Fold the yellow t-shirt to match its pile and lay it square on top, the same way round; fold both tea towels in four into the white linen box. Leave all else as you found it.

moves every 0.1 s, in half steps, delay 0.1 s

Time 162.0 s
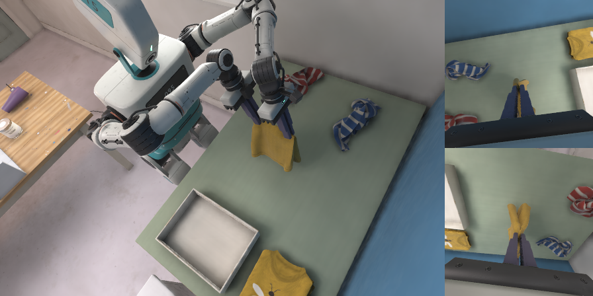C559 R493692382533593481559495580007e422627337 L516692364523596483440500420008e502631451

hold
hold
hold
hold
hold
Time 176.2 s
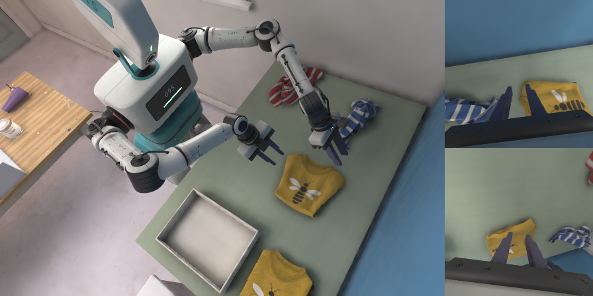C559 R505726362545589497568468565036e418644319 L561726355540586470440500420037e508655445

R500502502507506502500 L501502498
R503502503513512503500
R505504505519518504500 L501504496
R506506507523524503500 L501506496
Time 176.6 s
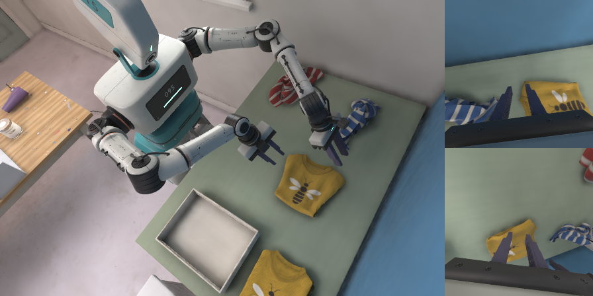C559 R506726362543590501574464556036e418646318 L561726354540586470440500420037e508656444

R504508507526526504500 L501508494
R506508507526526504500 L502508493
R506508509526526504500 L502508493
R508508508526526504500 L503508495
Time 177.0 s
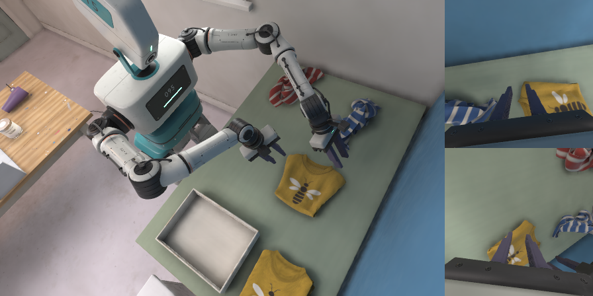C559 R507728364541591510585458532036e418651317 L561728353540587470440500420037e508657442

R506510509526526504500 L502510493
R506510509526526504497 L502510493
R507512511526526504500 L502510493e496500491
R509512510526526504497 L502510493
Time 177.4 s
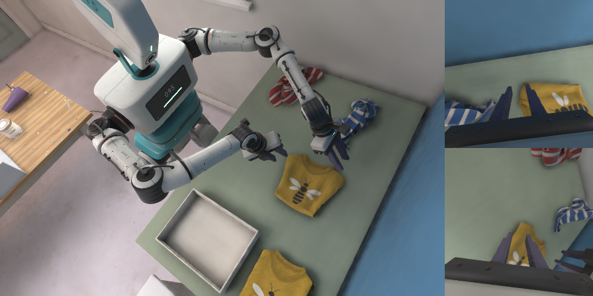C559 R508731366541589520590458505036e417656315 L562730351540587470440500420037e507658440

R508512508526524504500 L502510493
R509510510524524506500 L502514493
R511512510523522509500 L502514491
R513514511521518509500 L504512491
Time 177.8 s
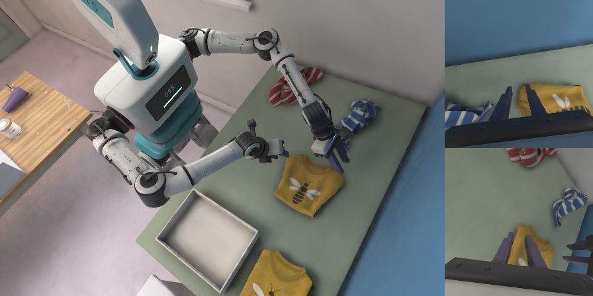C559 R510733368540587529591464481033e418661314 L562733350540586470440500420037e506660438

R515514511518516508500 L503514489
R517514512518516508500 L503516489
R519516512519518510500 L503516489
R521518511519518510500 L503518489
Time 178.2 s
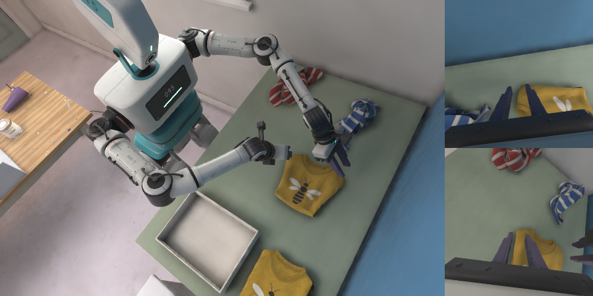C559 R514737371538585536590475464033e420667317 L563737347540587470440500420037e505663434

R521518511519516510500 L501520487
R518518508519516510500 L503518489
R516520506519518510500 L504518491
R514518505519518510500 L502520493
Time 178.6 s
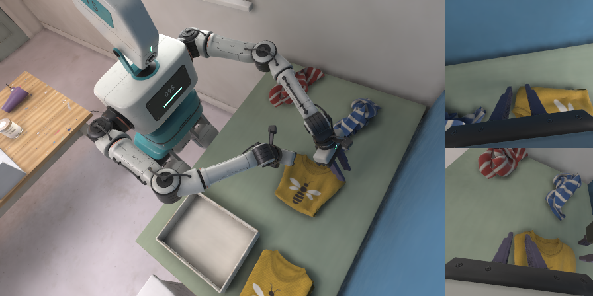C559 R518741373536582544586489450033e423673321 L564741345540587470440500420037e503667431

R509518504518518508500 L501520496
R507520502516516506500 L501520498
R504520499509510504500 L501518498
R500520500502502501500 L500520500
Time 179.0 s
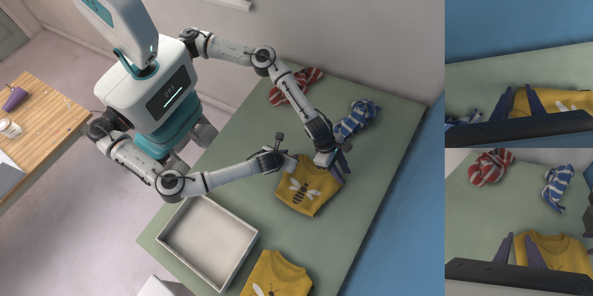C559 R520745374537579549580500440033e423678322 L564745344540587470440500420037e502670429

R500522500 L500522500
R500522500 L500522500
R500518500 L500518500
R500514500 L500512500
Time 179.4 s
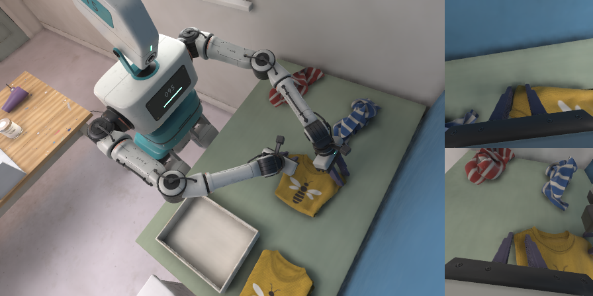C559 R520749374537579549580499440033e423680323 L564749344540586470440500420037e502673428

L500508500
hold
hold
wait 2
R501506506
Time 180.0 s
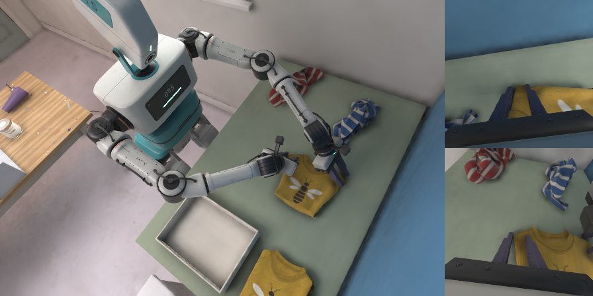C559 R520749374538579549580499440033e423681323 L564750344540586469440499420037e502673428

R502500510
R502500510
hold
hold
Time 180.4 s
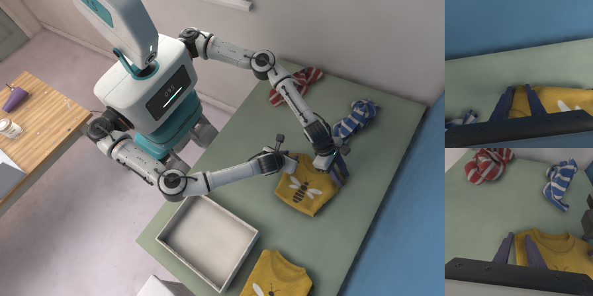C559 R520748375537579549580499440033e424680323 L564750344540586469440499420037e502673428

hold
R500502502500500500495 L500508500502500500494
hold
hold
hold
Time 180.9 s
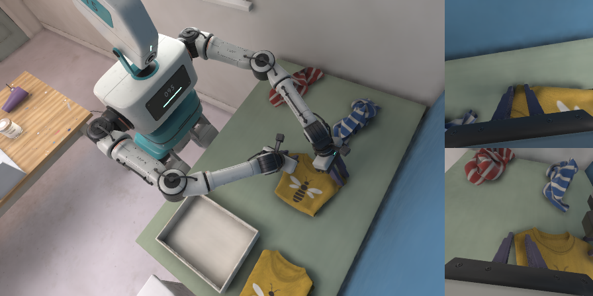C559 R520748375537579549580499440028e424680323 L564750344540586469440500420031e501673428

L500506502500500502497
hold
R500502500502500501494 L500508502502500500496
hold
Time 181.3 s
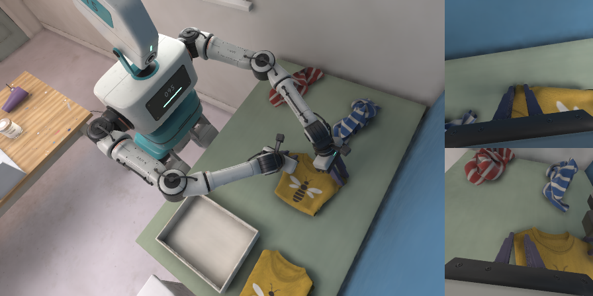C559 R520748375537579549580499440023e424680323 L564750344540586469440499420024e501673428

hold
hold
R500504500498500500494 L500506502502500500494
hold
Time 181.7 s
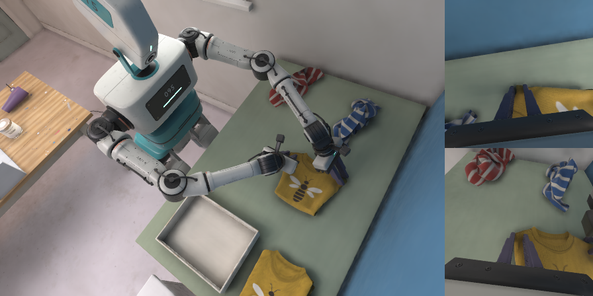C559 R520748375537579549580499440017e424680323 L564750344540586469440500420018e501673428

hold
R500502500
R500502500500500502494 L501508504500500502494
hold
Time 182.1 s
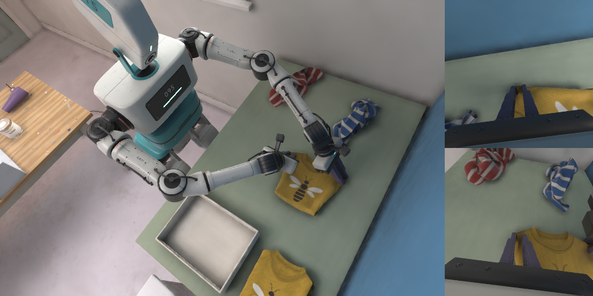C559 R520748375537579549580499440011e424680323 L564750344540586469440499420012e501673428

L503506503502498500500
hold
R500502500500500500497 L500506502502500500496
R500502500500500500497
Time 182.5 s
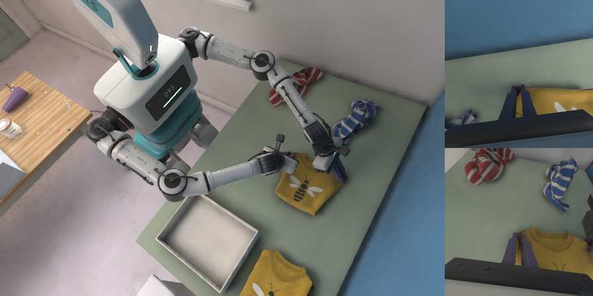C559 R520748375537579549580499440007e424680323 L564750344540586470440500420007e501673428

L500508502500500500497
hold
R502502501500500500495
L500508502502500501500
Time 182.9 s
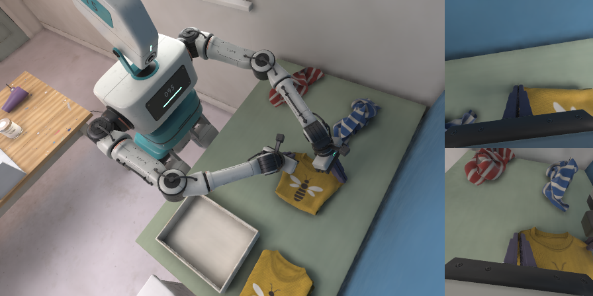C559 R520748375537579549580499440003e424680323 L564750344541586469440499420003e502673428

R500502500
R500502500
hold
hold
hold
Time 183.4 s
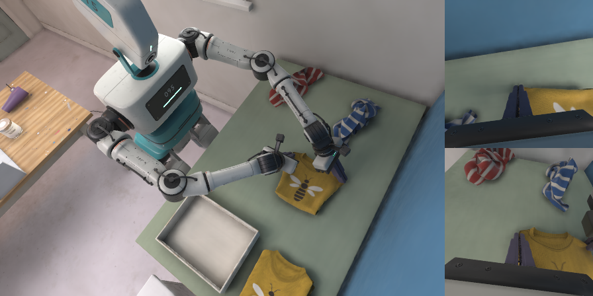C559 R520748375537579549580499440003e424680323 L564750344540586469440499420003e501673428

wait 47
R498490500e503484497 L499492502
R496474499e500480492 L497476503500500500500
R493454498e495474487 L494456499500500498500e509462512
R491442498e492466483 L491440498500500498500
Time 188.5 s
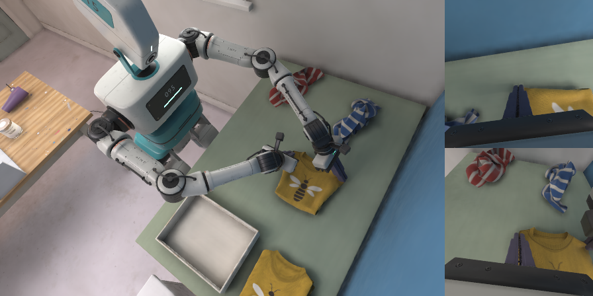C559 R520743375537579549580499440003e423676321 L563745344541586469440500420003e503668430

R489438497e492464483 L489434497500500498500
R487440497e490466484 L487438497
R486440495e486466483 L485438497498500499500
R485440496e488468484 L483438496
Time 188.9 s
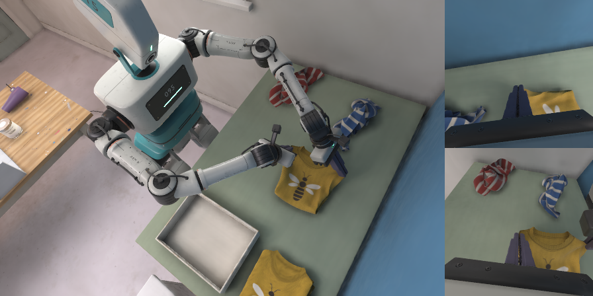C559 R517729374538579548580499440003e421668317 L560730343542585468440500420003e504659433

R484442494e484466485 L485440496498500499500
R484442494 L484440494498500499500
R480442495502498501500 L480440493496500499500
R478438493 L477438491494502499500
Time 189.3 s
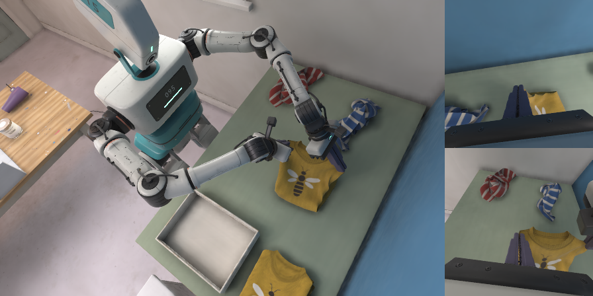C559 R513716372537579549580499440003e417660314 L556716342543584466440498420003e504652436

R477440491 L478440493494502499500e499464513
R475442492 L477440491494500501500
R473440490 L473440490494502501500
R473440490 L471442489496502499500
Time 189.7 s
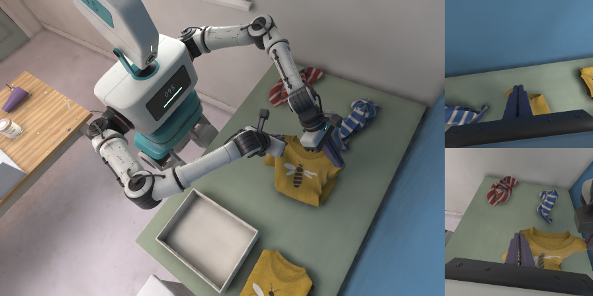C559 R508703370537579549580499440003e412654311 L551703340542582462439494421003e504645439

R471442491 L472442488496500499500
R471442489 L470442487494502499500
R471442489 L470444487494502499500e491470506
R468444487 L468444487494500499500e488468503
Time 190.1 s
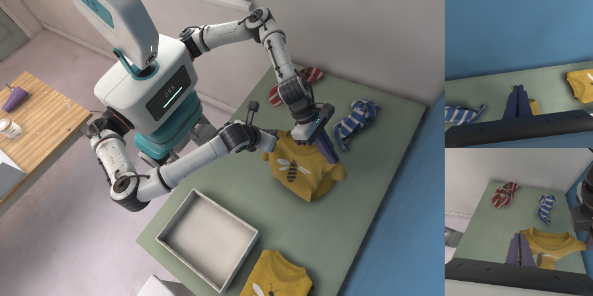C559 R501690368537579549580500440003e406648308 L544690337543580458438492422003e502639440

R466446486 L468444485494502499500e489474497
R466448486 L467448483494502499500e487478499
R468448485 L467450483494502499500e487478497
R467450483 L467450483494502499500e487476497
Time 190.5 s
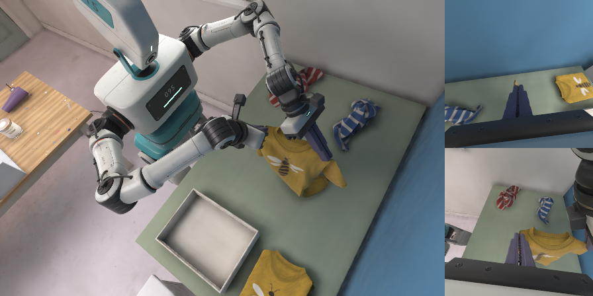C559 R494677364537579549580499441003e400643306 L537678334543578454437488423003e499633439

R465452482 L467452483494502501500e488480495
R465454482 L466454479492502502500
R465456482 L466456479492502502500
R464458478 L464456478492502502500
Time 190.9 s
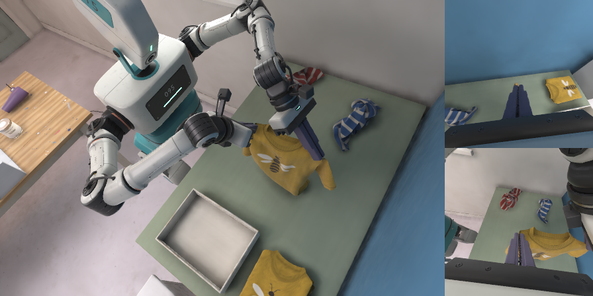C559 R486667360537579549580499440003e394639304 L529667330541575449436484425003e497629438

R461458476502500500500 L463458476493502504500
R461458474 L461458474491504504500
R460460473 L460458473490504502500
R458460473 L458460471492502502500
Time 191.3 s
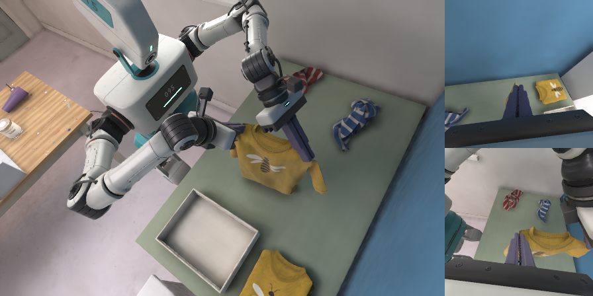C559 R477658354538578550580500440003e386637302 L520658324538573443435477427003e493626435

R458462471502500500500 L458462469493502504500e477484481
R458462469 L457462467491504504500e477484483
R455462468 L457464467490504502500
R455464466e464492496 L455464466490502502500
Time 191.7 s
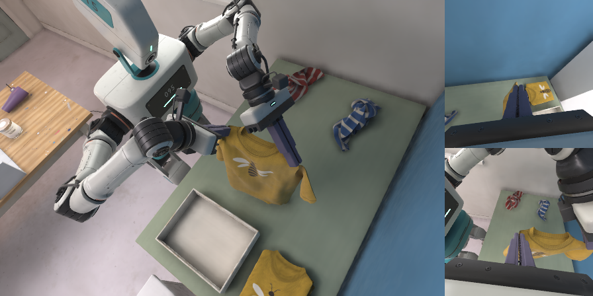C559 R468649347538577551580500440003e379636300 L511650317535570438434471430003e488623431

R454466464e467492498 L454464464492502502500
R455470466502498500500e468496497 L455468466493502504500
R462476472e472500496 L464476472493502504500
R473482480e483500498 L474482479494502501500
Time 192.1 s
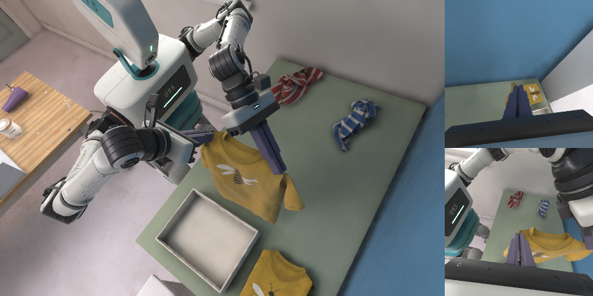C559 R458642340539576552580500441003e372635299 L501643309532568434434466433003e483621425

R487490491 L487490489
hold
hold
hold
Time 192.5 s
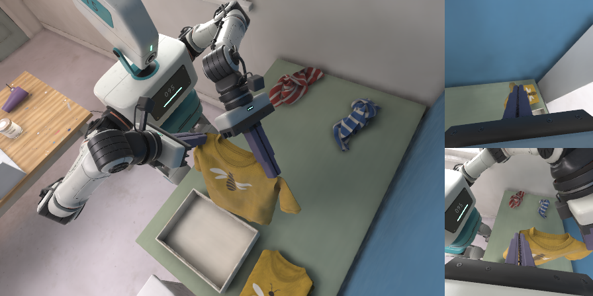C559 R457641339538577552581500441003e371635299 L500642308532567433434465434003e481621424

hold
hold
hold
hold
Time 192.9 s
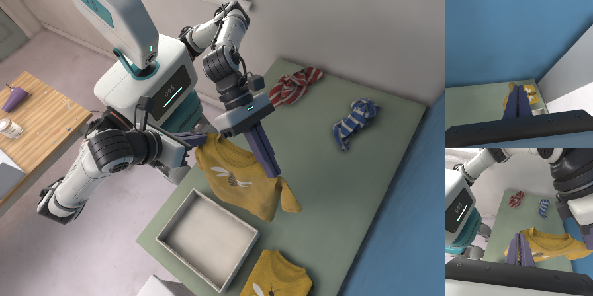C559 R457641339538577552581500441003e371635299 L500642308532567433434465434003e481621424

hold
hold
R498500500500502500500
hold
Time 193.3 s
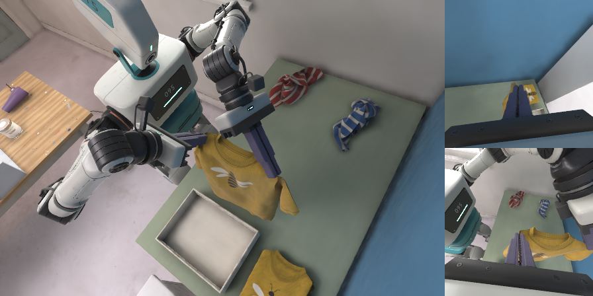C559 R456641339538577551580500440003e371635299 L500642308532567433434465434003e481621424

hold
hold
hold
hold
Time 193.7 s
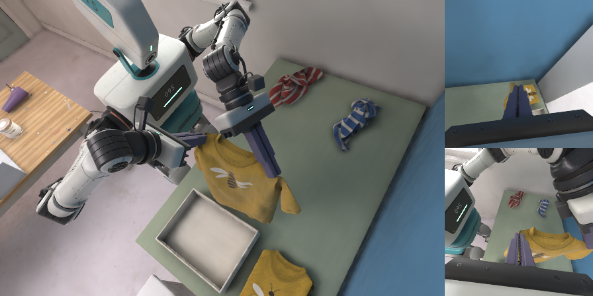C559 R456641339539577551580500440003e371635299 L500642308532567433434465434003e481621424

hold
hold
hold
hold
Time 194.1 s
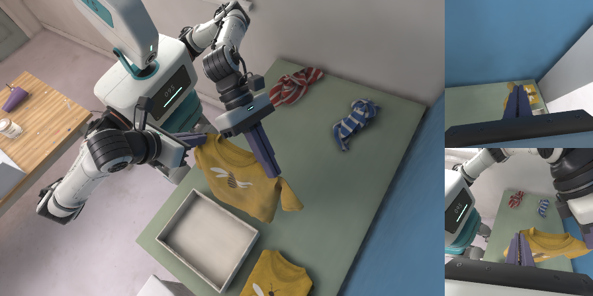C559 R456641339539577551580500440003e371635299 L500642308532567433434465434003e481621424

R495516503 L495518503
R492534508 L491536506502500501500
R490546511 L490548511505500503500
R492552516502498500500 L494552516507500502500
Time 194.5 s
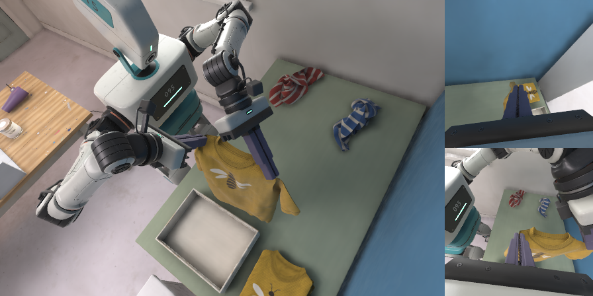C559 R455648340539577551580500440003e367639297 L498648309531568434434466433003e484623426

R506548532504498499500 L508548533510498500500
R522540548503500497500 L524540550510498500500e525498535
R533538558 L533538558510498500500
R537538559503500497500 L537538559512498499500
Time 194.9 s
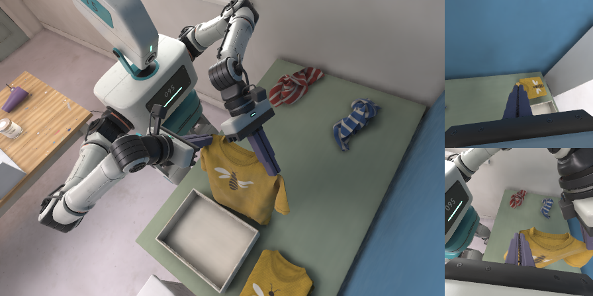C559 R459658350540575553580499440003e368642296 L502658319533573440435471430003e490623433

R535540551e523504501 L535542551513498501500
R531544544503500497500e518506500 L531544544511498503500
R529544542503500497500e520510499 L529546544511498503500
R529548542503500497500e522512499 L529548544513500501500
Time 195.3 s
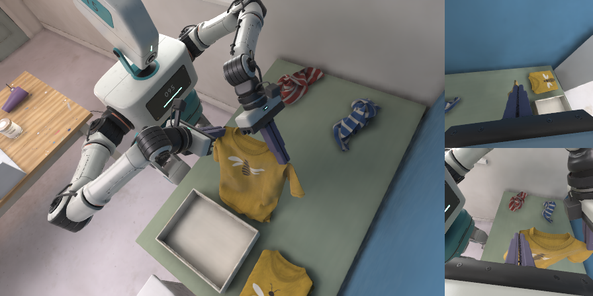C559 R466667361541573554580499440003e373644296 L509668330532578446436476427003e496626440

R529548542503500497500 L529550542513500501500
R528550540503500497500 L528550540511498503500
R528550539503500497500 L528552540511498503500
R528550540503500497500 L530552540511498502500e513514520
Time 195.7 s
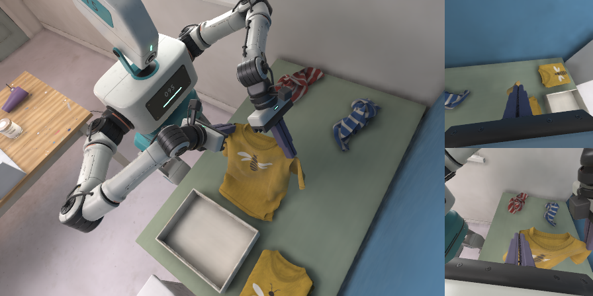C559 R472678370542571556580499441003e380647296 L515679339531583454437482424003e500630445

R528552539 L528552539511498502500e512514518
R528552539503500497500 L528552539511498503500e514516517
R528552539 L530552540511498503500
R528552539503500497500 L528552539511500502500
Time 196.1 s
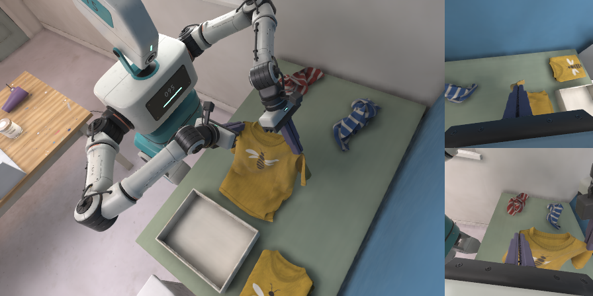C559 R479690379543569558580500441003e388651298 L522691348530587461439487422003e503634450

R528552539503500497500 L528552539511500502500
R528552539503502497500 L530552538513498501500
R530550540 L530552540511498503500
R530550540504500499500e542512519 L530548540509500504500e511516518
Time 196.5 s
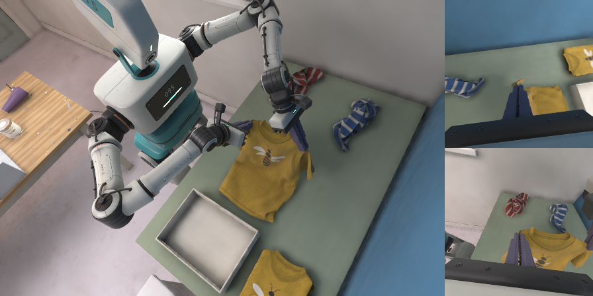C559 R485702388544567559580500440003e397655301 L528702357529591469439492421003e506639453

R530550540503500497500e542512521 L531550542509500504500
R530550538 L530548540507498504500
R530548538501500498500 L530550540507498504500
R530548540503500497500 L530550540507500504500
